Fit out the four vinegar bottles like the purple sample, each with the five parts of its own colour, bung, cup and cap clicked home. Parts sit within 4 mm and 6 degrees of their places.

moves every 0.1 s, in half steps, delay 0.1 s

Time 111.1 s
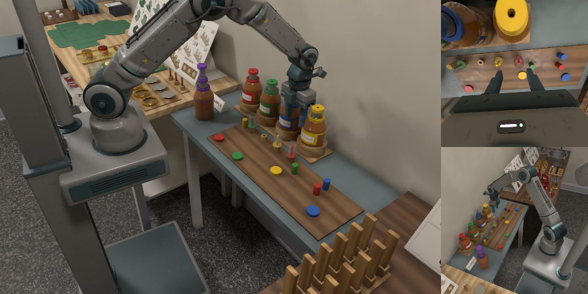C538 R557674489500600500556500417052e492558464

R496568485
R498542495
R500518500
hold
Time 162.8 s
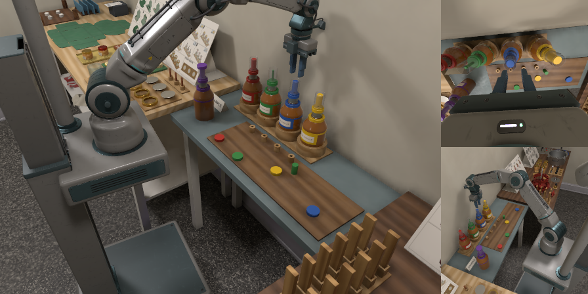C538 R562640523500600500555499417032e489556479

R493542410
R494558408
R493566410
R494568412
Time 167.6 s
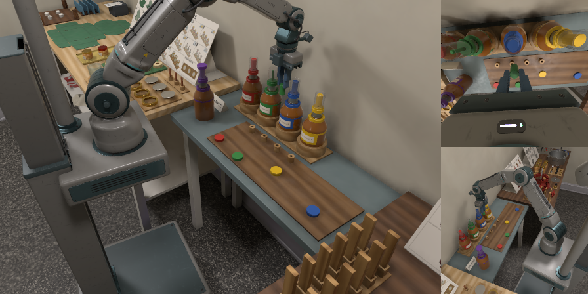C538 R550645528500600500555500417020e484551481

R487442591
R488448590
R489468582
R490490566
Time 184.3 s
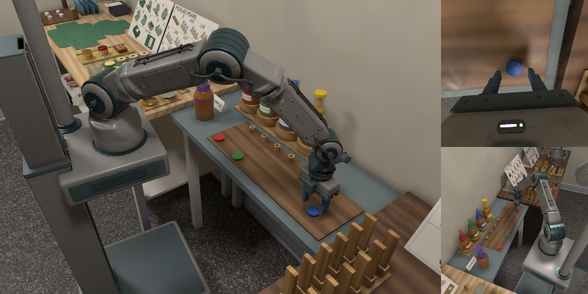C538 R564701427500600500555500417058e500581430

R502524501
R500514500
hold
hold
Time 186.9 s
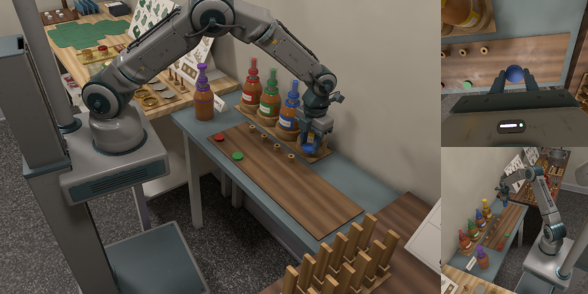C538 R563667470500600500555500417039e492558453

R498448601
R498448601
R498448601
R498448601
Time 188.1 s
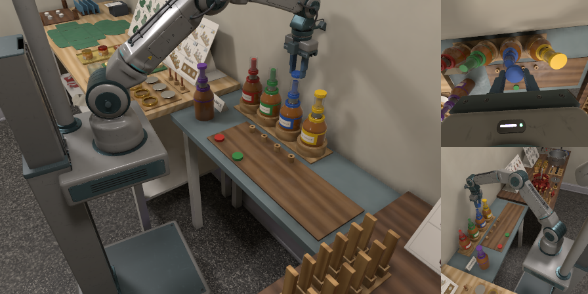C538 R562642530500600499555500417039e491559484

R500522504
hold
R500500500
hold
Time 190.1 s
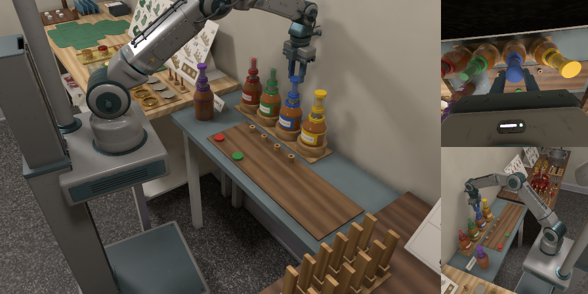C538 R563647531500600500555500417039e492561484

R500518500
R500518500
R500520500
hold
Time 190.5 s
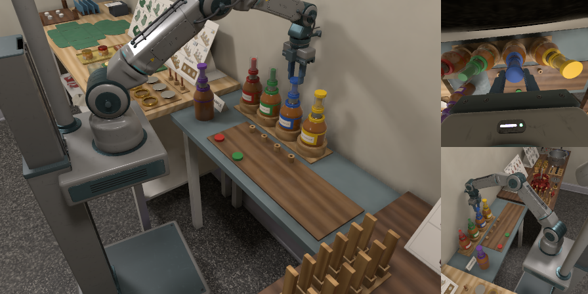C538 R562648530501600500555500417039e492562484

hold
R500514500
R500508500
R500502500
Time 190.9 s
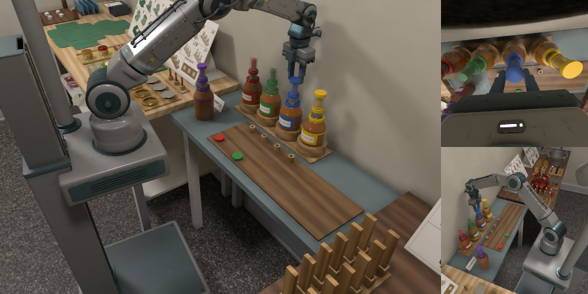C538 R562648530501600500555500417039e492561484

R500496500
hold
hold
R500500500
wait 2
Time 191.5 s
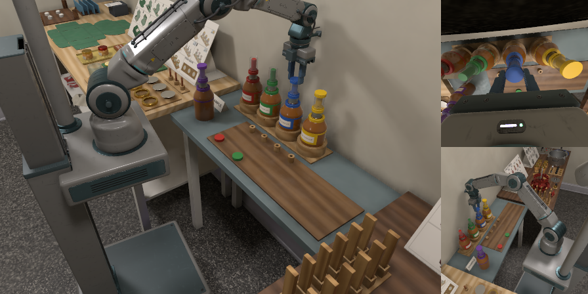C538 R562648530500600500555500417039e492561484

hold
R500500500500500500514
hold
hold
hold
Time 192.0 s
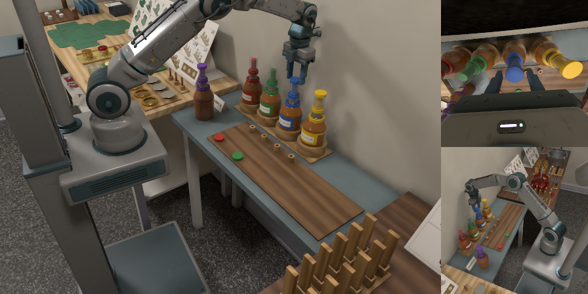C538 R562648530501600500555500417053e492561484

R498492499
R495470496
R484460488
R465472476
R446498465500498500505
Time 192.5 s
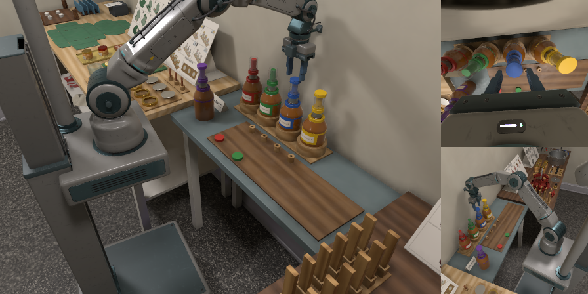C538 R559642528501600500555500417053e488556482

R433526454
R427546449
R425554448
R427556449
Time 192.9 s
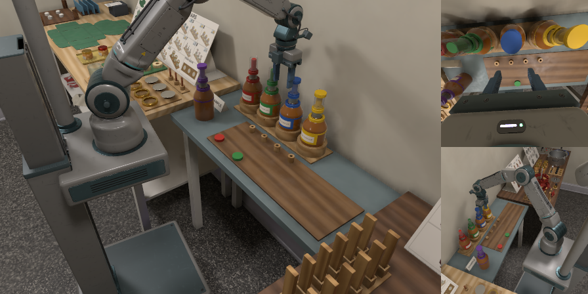C538 R543650517501600500556500417058e480546475

R429558450
R429560450
R431562451
R433564454
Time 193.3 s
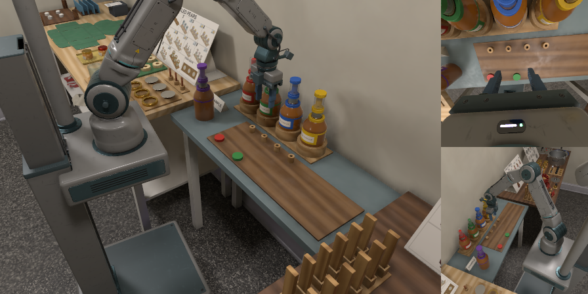C538 R528663506501600500556500417058e475542472

R434570457499500502500
R440576458
R445582462
R453586468
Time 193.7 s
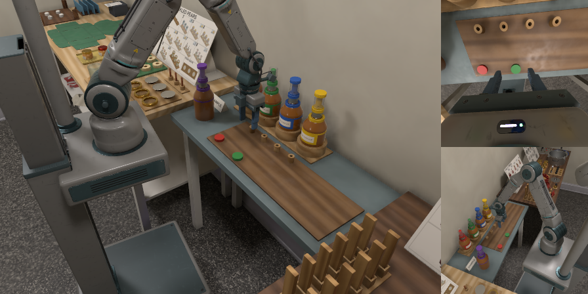C538 R515680497500600500556500417058e478544473

R465588476
R477582484
R488562492
R497538496
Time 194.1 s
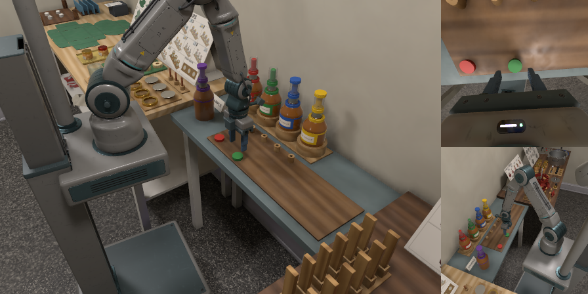C538 R509695494500600500556500417058e487554479

R500516500
R500504500
hold
hold
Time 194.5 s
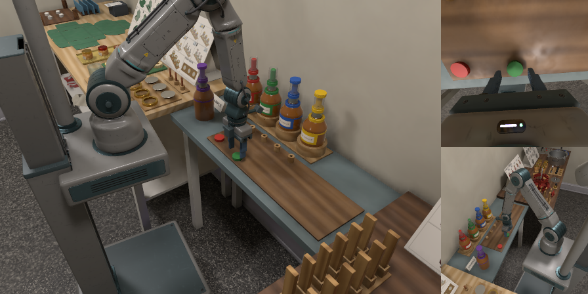C538 R509699494500600500556500417058e488555480

hold
R503514499
R504526500
R504530502
R502524501
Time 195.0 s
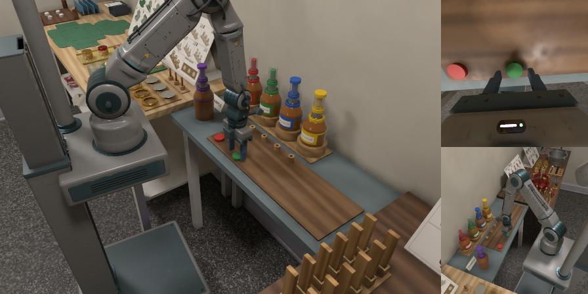C538 R510702494500600500556500417058e491559482

R501512498
hold
R500500500
R500500500500500500460
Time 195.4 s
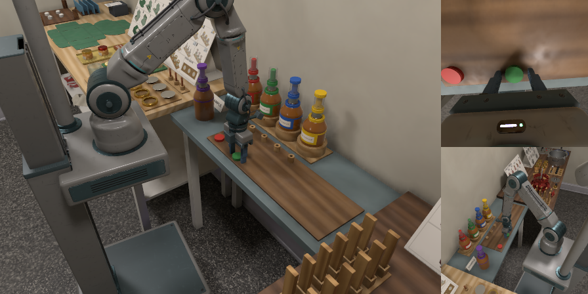C538 R510705494500600500556500417058e492560483

R500500500500500500460
R500500500500500500460
R500500500500500500490
R500500500500500500490
R500500500500500500490
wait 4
R501476503
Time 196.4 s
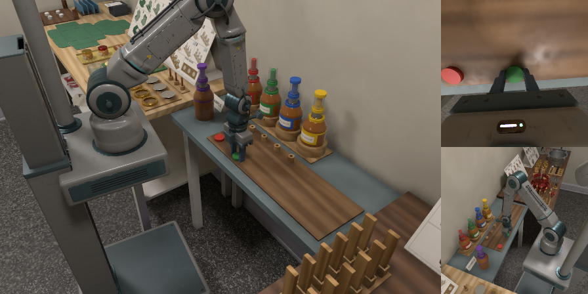C538 R510705494500600500556500417038e492560483

R502450505
R507426517
R518416531e458448464
R527414544
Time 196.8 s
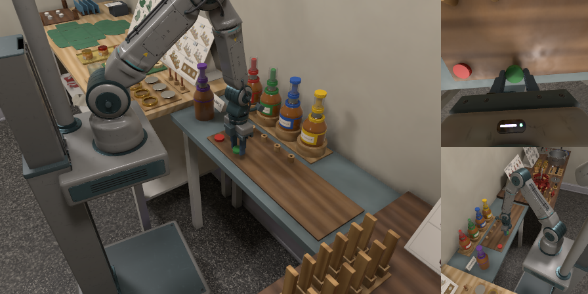C538 R511693496500600500556500417038e484550477

R532416553
R535422561
R537428567
R540432568
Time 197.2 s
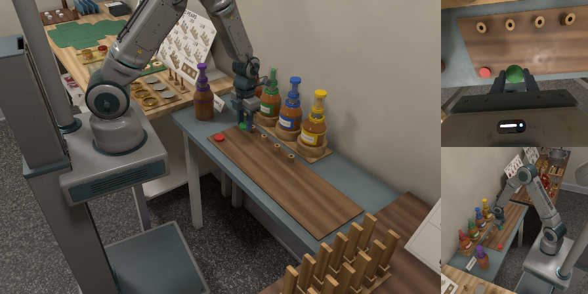C538 R519674510500600499556500417038e477545476

R541434571
R541436571
R539436570
R539436570
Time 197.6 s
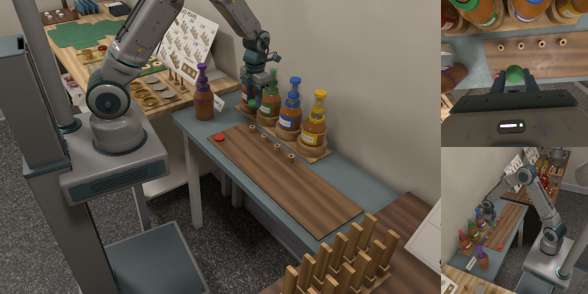C538 R528659525500600499556500417038e476545481

R541434571
R541434571
R542438569
R543442572
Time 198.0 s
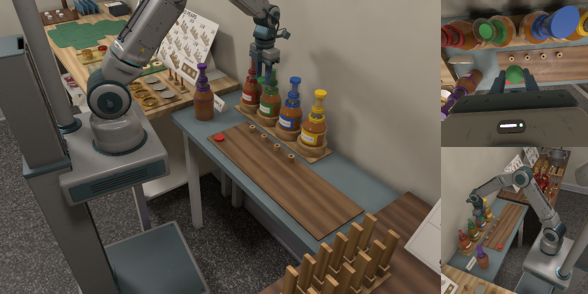C538 R537645541500600499556500417038e479548487

R541452571
R536480560
R527508544
R516526526
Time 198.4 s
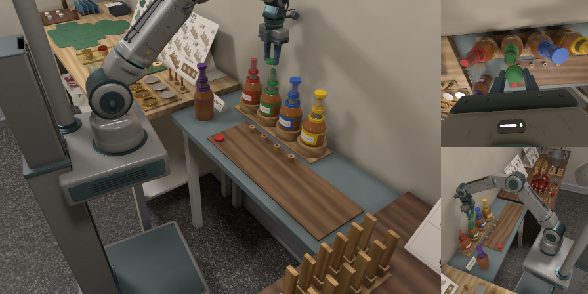C538 R545640554500600499556500417038e484557495

R506532510
R502522501
hold
hold
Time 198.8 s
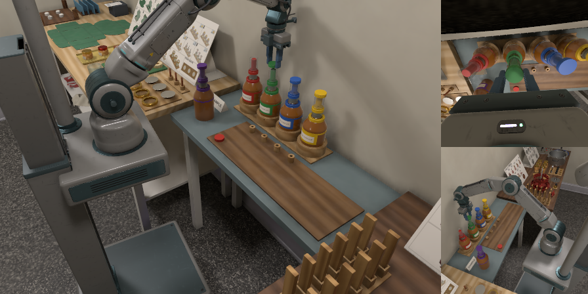C538 R546645555500600499556499417038e485559497

hold
R500500500
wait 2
R498502499508500488500
R498504499514500480500
R497502496511500486500
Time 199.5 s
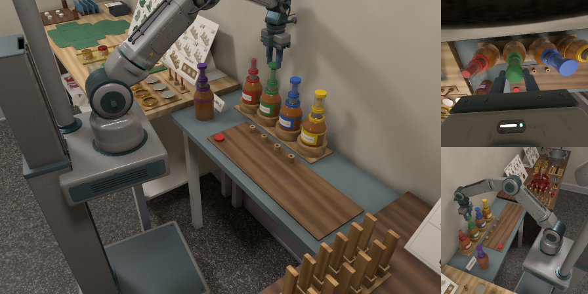C538 R546645555507600505556500417038e482555494

R500504500505500494500
R505506504
R505504503499500502500
R502504501495500506500
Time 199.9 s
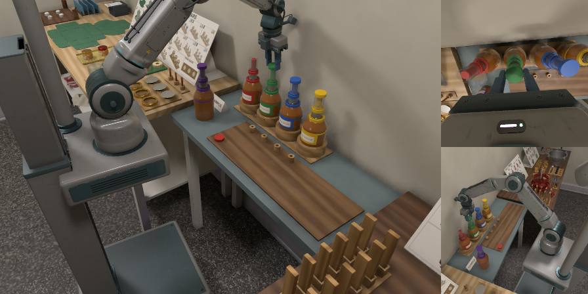C538 R546646555510599507556500417038e482554494

R500506500493500510500
R500506500492500512500
R498504499492500512500
hold
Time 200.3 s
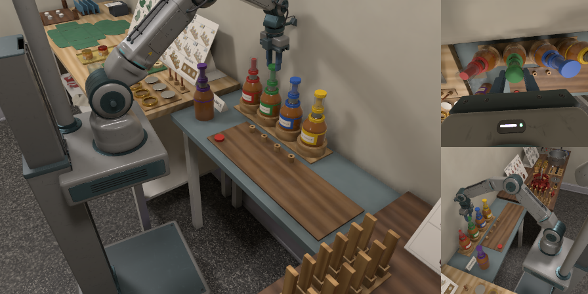C538 R546647555502600502556500417038e485559497

R498500499498500504500
hold
hold
R500510500
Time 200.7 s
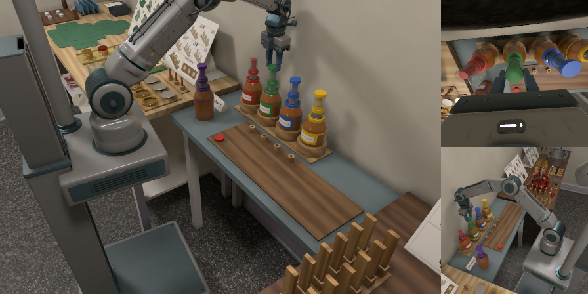C538 R546647555500600500556500417038e486560497

R500518500
R500518500
R500516500
hold
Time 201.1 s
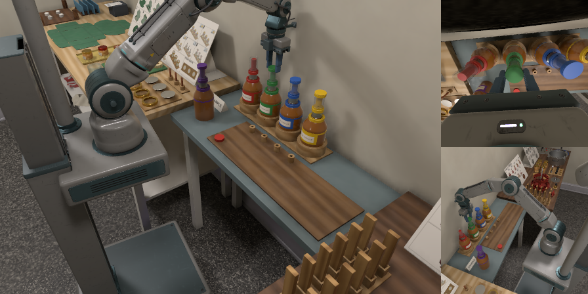C538 R546648555500600500556500417038e486560497

hold
R500510500
R500504500
R500498500
R500494500
